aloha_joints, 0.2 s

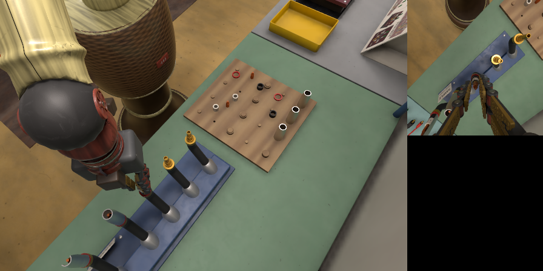R joints 40 19 29 82 0 50 4, 504 -397 200, 0 0 -100, 70 72 0, 18. Torso joints 266. Camera 719 -423 711, -29 33 -90, 82 58 -5
[0.700, 0.339, 0.503, 1.425, 0.001, 0.871, 0.068, 0.14, 0.266]

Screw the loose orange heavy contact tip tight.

[0.700, 0.341, 0.502, 1.422, 0.001, 0.874, -0.435, 0.14, 0.266]
